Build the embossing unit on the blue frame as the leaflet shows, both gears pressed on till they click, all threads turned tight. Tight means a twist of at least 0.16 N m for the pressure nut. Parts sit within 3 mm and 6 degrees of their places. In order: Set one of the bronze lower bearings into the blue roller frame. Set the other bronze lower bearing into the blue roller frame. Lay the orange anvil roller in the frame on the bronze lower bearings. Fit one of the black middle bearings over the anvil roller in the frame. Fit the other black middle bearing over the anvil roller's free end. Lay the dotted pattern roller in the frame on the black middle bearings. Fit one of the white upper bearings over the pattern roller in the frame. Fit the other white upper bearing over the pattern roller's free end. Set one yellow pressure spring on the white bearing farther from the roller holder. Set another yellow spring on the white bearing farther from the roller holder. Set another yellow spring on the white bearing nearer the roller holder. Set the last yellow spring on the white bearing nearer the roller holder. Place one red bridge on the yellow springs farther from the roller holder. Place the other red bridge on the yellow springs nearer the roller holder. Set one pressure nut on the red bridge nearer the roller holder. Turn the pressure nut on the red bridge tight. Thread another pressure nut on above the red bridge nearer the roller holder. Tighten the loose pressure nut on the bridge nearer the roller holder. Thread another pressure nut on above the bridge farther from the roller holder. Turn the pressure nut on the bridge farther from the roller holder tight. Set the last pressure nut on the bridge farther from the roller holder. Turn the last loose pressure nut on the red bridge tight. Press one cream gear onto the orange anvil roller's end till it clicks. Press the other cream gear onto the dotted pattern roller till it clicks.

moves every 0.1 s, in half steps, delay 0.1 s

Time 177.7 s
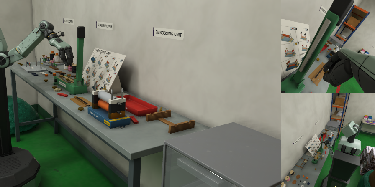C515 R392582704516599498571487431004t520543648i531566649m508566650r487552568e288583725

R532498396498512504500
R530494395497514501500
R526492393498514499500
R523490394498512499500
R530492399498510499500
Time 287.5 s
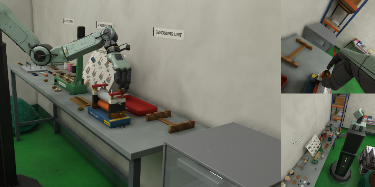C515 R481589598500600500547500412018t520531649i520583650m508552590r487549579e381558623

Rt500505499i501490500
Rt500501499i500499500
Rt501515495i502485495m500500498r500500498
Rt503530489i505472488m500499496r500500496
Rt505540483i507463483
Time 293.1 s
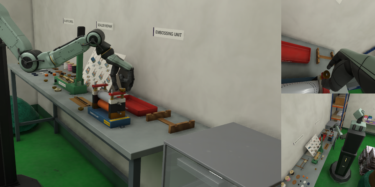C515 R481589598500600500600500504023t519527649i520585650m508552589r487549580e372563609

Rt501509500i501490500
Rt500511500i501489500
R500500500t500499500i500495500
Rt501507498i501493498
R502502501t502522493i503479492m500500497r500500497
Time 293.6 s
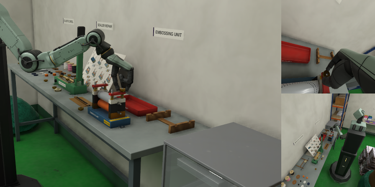C515 R481589598500600501600500503013t519533650i521577651m508553590r487549580e373563609

Rt504537486i506467485m500499496r500500496
Rt504540483i507464483
R499500502t504541483i507464483m500500496r500500497
Ri506463483m500500496r500500497
Rm500500496r500500497
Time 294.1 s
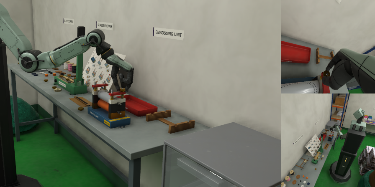C515 R481590598500600501600500503010t520534648i521575650m508552585r487549575e372564609

Rm500500496r500501497
Rm500500496r500501497
R500500500500516500500
R500500500499546502500i507463482m500500497r500501497
R502500501499566502500
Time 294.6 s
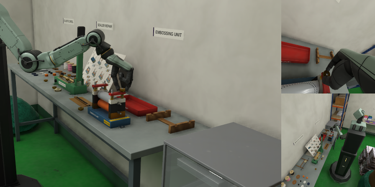C515 R481590598500600501600500498010t519535648i521575650m508552579r487550571e372564610

R500500500500572500500t508539484m500501498r500501498
R499500497500574500500
R500500496499576502500t515538485i505464483m500502499r500501499
R497498497497578503500t519538484m500501499
R496498498497578503500
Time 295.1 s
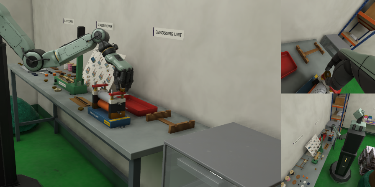C515 R481590598501600502577501436007t507537647i524572649m508554576r487551568e375563618

R495498498499578502500t525538485
R493500497499572502500t518526492i501475489
R492510499498544504500t500501500i500496498
Rt492494500i502503501
R491514505t493494500i502504501
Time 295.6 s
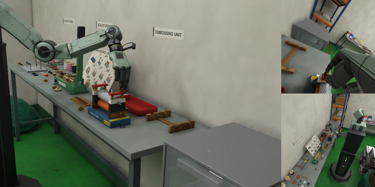C515 R482588597502600500526500403000t511543646i522568648m508554576r487551568e386552624

Rt494493500i501505501
Rt498495500
Rt499495500i500506501
Rt505492502i498512502m500499505r500498504
Rt510492502i497518502m500498508r500499506
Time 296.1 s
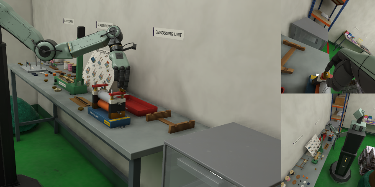C515 R481588598501600500524499403009t504535645i524571648m508554576r487551568e386552625

Rt511494502i495516501m500498509r500499506
Rt509497501i497505500m500500507r500499507
Rt505499501i498497500m500500506r500499506
R499498497t503500501i500495500r500499505
hold
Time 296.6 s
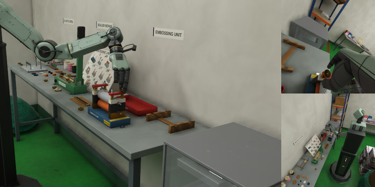C515 R481590598500600500524500403024t517527648i519588650m508552587r487549577e386552625

hold
R500498500t501500500m500501501
hold
hold
R499496502
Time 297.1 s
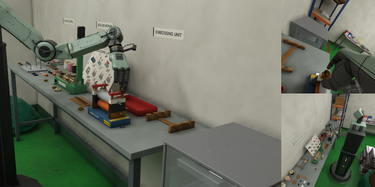C515 R481589598500600500525500403023t519527649i520586650m508552589r487549580e386552624

R496478505501496498500
R491456509502492496500t500498500i500501500
R479448517502484495500i500502500
R464452526502476495500
R452470529503472499500
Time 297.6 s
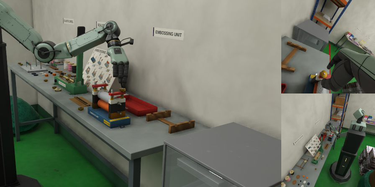C515 R479581600503600501531500405025t519526649i520587650m508553590r487549580e383555625

R446490528503470503500
R445510526502468510500
R443524525500468515500
R442528522499468517500
R440528521499466517500
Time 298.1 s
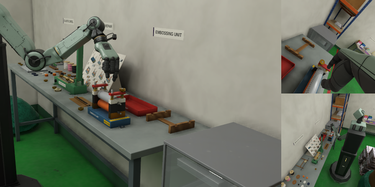C515 R464579608497600503557504418026t519525649i520588650m508553590r487549580e371566625

R440526521500466515500
R437524522501466512500
R435522523500466509500
R432520524500464509500
R430518524500464509500
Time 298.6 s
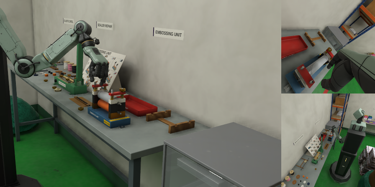C515 R446586614485599499580511441026t519525649i520588650m508553590r487549580e357575625

R429516525501466507500
R432516529499466506500
R437514533499464506500
R445514539501464507500
R453516542500464509500
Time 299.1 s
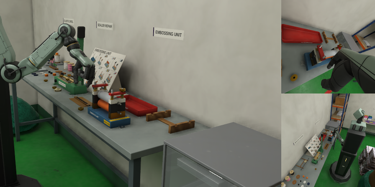C515 R427591621481598492595516471026t519525649i520588650m508553590r487549580e340582625

R456518544499466508500
R460516546499466508500
R462516546500464509500
R464514547501464507500
R473512549502466505500
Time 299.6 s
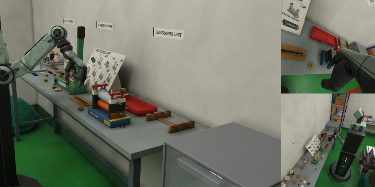C515 R415595633479596483597522505026t519525649i520588650m508553590r487549580e330584626

R482510551502466505500
R486510555501464507500
R488510556502464505500
R486510555502464505500
R484510556502464505500
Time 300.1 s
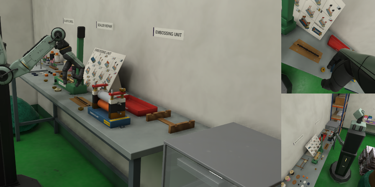C515 R409598648481595476589527537026t519525649i520588650m508553590r487549580e328584628

R484508556503466503500
R484506550503468503500
R489504530501480503500
R496502509502494501500
hold
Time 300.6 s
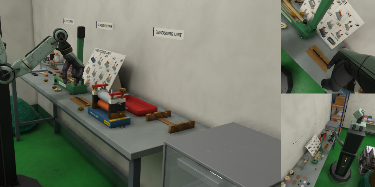C515 R405600661485595472573530562026t519525649i520588650m508553590r487549580e328584630

hold
R490504522502484501500
R481506546501468503500
R475508555501464503500
R474506554504464502500
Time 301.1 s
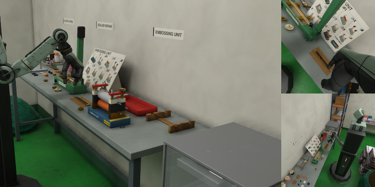C515 R403601666488595471564530570026t519525649i520588650m508553590r487549580e328584631

R472506553504464502500
R471506550503466503500
R471506550505466504500
R469506550505464502500
R467506549505464502500
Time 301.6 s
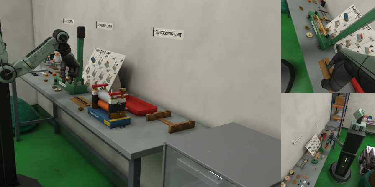C515 R396603680496595470536529589026t519525649i520588650m508553590r487549580e328584633

R467506549505464502500
R468506552504464500500
R467506553504464500500
R468506552506464501500
R468504552507464499500
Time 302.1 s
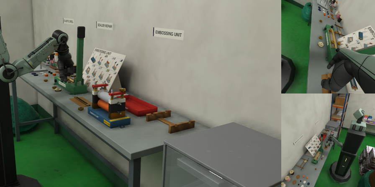C515 R387605695505596474503526597026t519525649i520588650m508553590r487549580e328584636

R466504553507466499500
R464502552507466499500
R464502552507464499500
R461504553506464501500
R457504551508466501500
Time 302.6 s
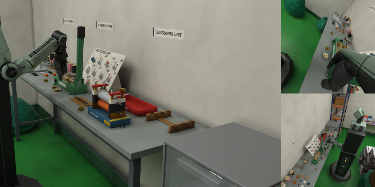C515 R378606710515597483470521593026t519525649i520588650m508553590r487549580e328583641

R456502548509466500500
R453502547509464500500
R450502548509464500500
R449502545511466500500
R449502545511466500500
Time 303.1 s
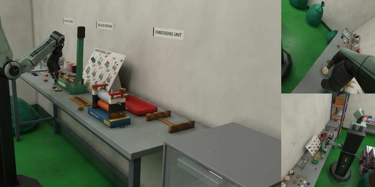C515 R365607724519598496440515578026t519525649i520588650m508553590r487549580e328582646

R451504546508466501500
R458510549506468505500
R478520554502472510500
R499530556497478512500
R511534553493482515500
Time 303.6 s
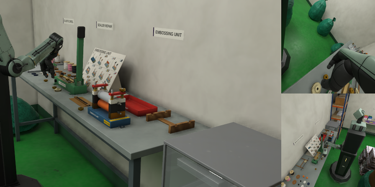C515 R353609738515599507418509557026t519525649i520588650m508553590r487549580e329579654

R518532548493484515500
R519524541494488513500
R514518533494490513500
R508510521496492509500
hold
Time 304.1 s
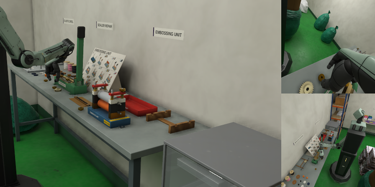C515 R356617751501600501410501544026t519525649i520588650m508553590r487549580e340570669

R500500500
hold
hold
R500508500500502500500
R500518500500506500500
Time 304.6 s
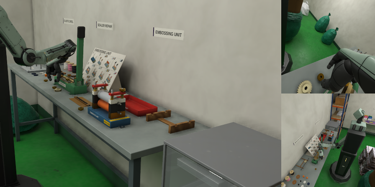C515 R357618752500600501409500543026t519525649i520588650m508553590r487549580e341569671

R499528497498508499500
R499532497
R498530499501504498500
R500528500
R500524500
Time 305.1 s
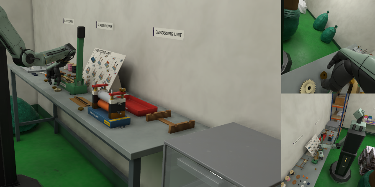C515 R357625751500600500412500547026t519525649i520588650m508553590r487549580e340570670

R501520498
R501514498
R500506500
hold
Rt501501500i500499500
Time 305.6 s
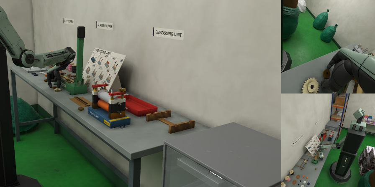C515 R357630751501600500412501547026t519525649i520588650m508553590r487549580e340570669

Rt500504500i500495500
Rt500505500i500494500
Rt500505500i500494500
Rt500504500i500494500
Rt500504500i501494500
Rt500504500i501494500
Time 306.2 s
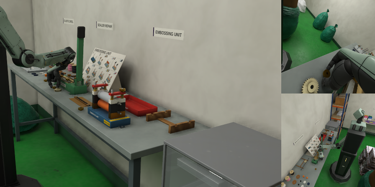C515 R357630751501600500412501547017t519531649i520581650m508553590r487549580e339570669

Rt500504500i501494500
Rt500502499i500497499
Rt501507498i501493498m500500498r500500498
Rt501512497i502489496m500499496r500500496
Rt501513497i502488496
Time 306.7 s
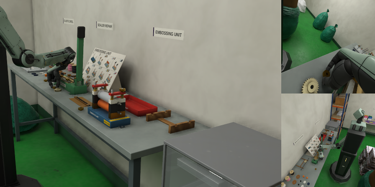C515 R357630751501600500412501547013t520533649i521576650m508553589r487549579e339570669

Rt501513497i502487496m500500496r500500496
Rm500500496r500500497
Rm500500496r500500497
Ri501488497m500500496r500501497
R500486500
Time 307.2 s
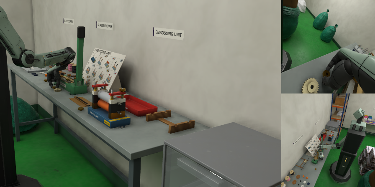C515 R357630751501600500412501547011t520533649i521575650m508552583r487549573e339570669

R500464500m500500496r500501497
R496442498503500499500
R493428492508500497500m500500497r500501497
R487428485513500495500
R479436478517502490500m500501498r500501498
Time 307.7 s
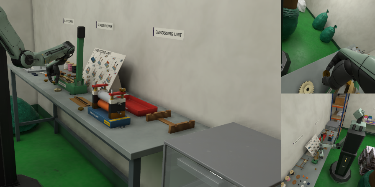C515 R356618751502600503412500547011t520534648i521575650m508552578r487550569e338572667

R480442471520504489500
R491444461519506491500
R515452452515512496500
R547466449509518500500
R570476446506524501500
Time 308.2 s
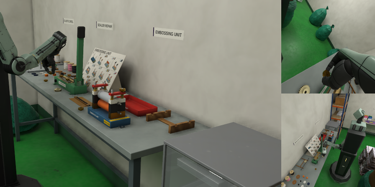C515 R354602742511597520415499553012t520534648i521575650m508553576r487551567e332579654

R580482439504528502500
R579484437501528503500
R574484432501528503500
R572484427502528501500
R569484424502528501500
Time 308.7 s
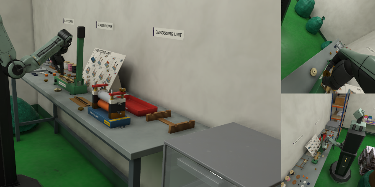C515 R375596726514597521431494572012t520534648i521575650m508553576r487551567e335581645

R566484420502528501500
R565484419500528500500
R562482420500528500500
R564482421500528500500
R566484422500528500500
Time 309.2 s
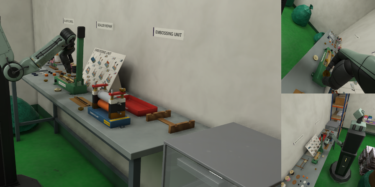C515 R394591704518596519453491588012t520534648i521575650m508553576r487551567e336582636

R566484422500526500500
R565482419500526500500
R565482419500526500500
R565484419500524500500
R563486419500524500500
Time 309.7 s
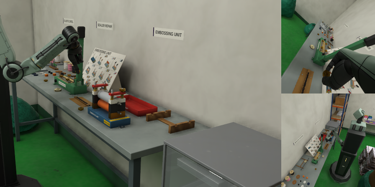C515 R412587681522596516476490597012t520534648i521575650m508553576r487551567e341581629

R560484415500524500500
R554484413499522502500
R551484411499522502500
R551486411499522502500
R553488412499520502500
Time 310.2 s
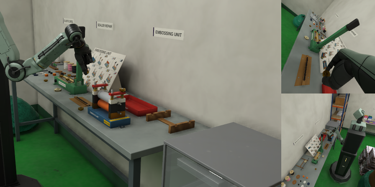C515 R428583658523597512498488599012t520534648i521575650m508553576r487551567e349578622

R554490413498518504500
R558490414497516503500
R559494417496514505500
R561498418495512506500
R565500419495508506500
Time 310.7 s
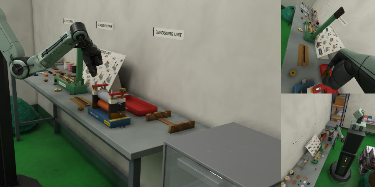C515 R443580633521598508515489598012t520534648i521575650m508553576r487551567e361572612

R565502418494504508500
R564502417495502511500
R559500417495502511500
R551496415493500510500
R544496417493500510500
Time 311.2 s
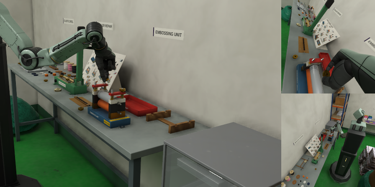C515 R460581610511599503520494598012t520534648i521575650m508553576r487551567e377558601

R533496425495500511500
R525502434495498511500
R514510458497498507500
R505514480
hold
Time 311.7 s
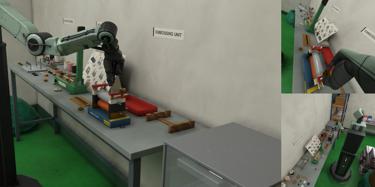C515 R468582591500600500519500598012t520534648i521575650m508553576r487551567e389540591

R500502500
hold
R500500500
R500500500
R500504500
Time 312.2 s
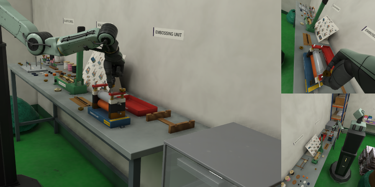C515 R468583590501600500519500598012t520534648i521575650m508553576r487551567e389540591

R502508501
R503510499499500502500
R503510499
R500510500
R499510502
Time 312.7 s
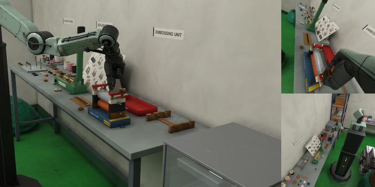C515 R469585590500600499519501598012t520534648i521575650m508553576r487551567e389539591

R500510500
R500508500
R500508500
R500510500
R498508499
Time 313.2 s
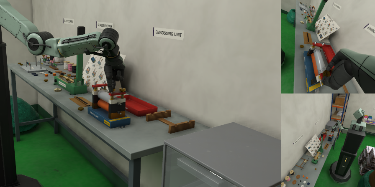C515 R469588590500600499519501598012t520534648i521576650m508553576r487551567e389540591

hold
hold
R500504500500526500500
R500504500500552500500
R498504499501560498500
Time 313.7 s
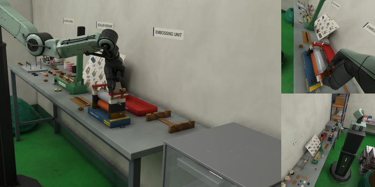C515 R469589590500600499527501596012t520534648i521576650m508553576r487551567e387543591

R498504499501550498500t500507498i501493498
R501504498500526500500t500501500i500499500
R503502499t501499500i500501500
R501502498
Rt501499500i500501500
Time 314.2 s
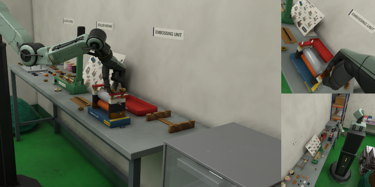C515 R469589590500600499557500582014t519532649i521577650m508553576r487551567e379553594

R499498497
R501498492t500495500i499504500
R505498478t500494500i499508499m500501504r500498505
R505500465502500501500t500496500i499508499m500500507r500497507
R498500455t500499500i499505499m500500507r500497508
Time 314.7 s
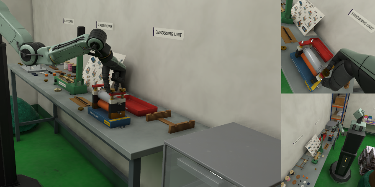C515 R470589588500600499557501582021t519528649i520583650m508554577r487551568e380552593

R484500458m499500507r500499507
R467498470m499499506r500500505
R456500491i500498500m500500503
R453500516i501494499m500500502
R461502544i501496500m500500502r500500501
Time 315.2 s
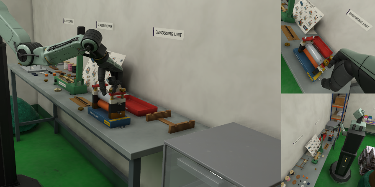C515 R465588578501600500558500581025t519527649i519589650m508553587r487548579e377553588

R488502556i500501500
R515504550499498502500i499503501m500500502
R538504532i498506502
R545502511i498508502
R544500485i498506501
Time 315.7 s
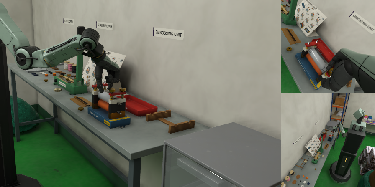C515 R463589589500600500557500582021t519527649i521582649m508553589r487548580e375557594

R531500466
R508498458
R487498461i500498500
R469498471i500497500
R456500491i501494499
